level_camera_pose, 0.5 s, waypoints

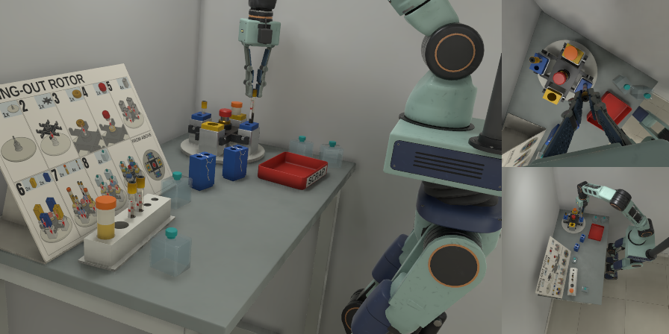R 33 277 1429, 0 100 0, 93 0 36, 15. Base. Camera 468, 3 33 94, 100 -9 0
R508569607500600500593500536015 B500500500

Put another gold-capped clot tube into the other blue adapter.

R508583607500600500593500536010
